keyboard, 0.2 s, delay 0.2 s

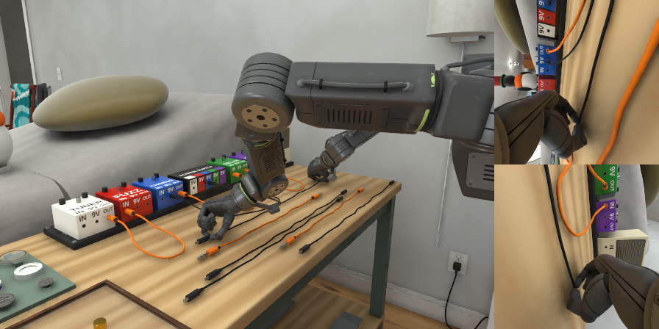R 256 373 1225, 36 77 53, -83 0 56, 0, tips 15 31 91, 16 46 92, 5 36 62, -8 34 55, -18 33 50. L -93 373 773, -43 77 -47, 74 0 -67, 0, tips 15 -30 90, 16 -46 92, 6 -37 60, -8 -34 54, -18 -33 49. Base. Camera 1135, 0 25 97, 100 1 0

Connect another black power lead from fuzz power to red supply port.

R> d1 r8 middle 0 0 -2 ring 0 0 -1 little 1 0 -1 L> d1 r8 s1 middle 0 0 -1 ring 0 0 -1 little 1 0 -1
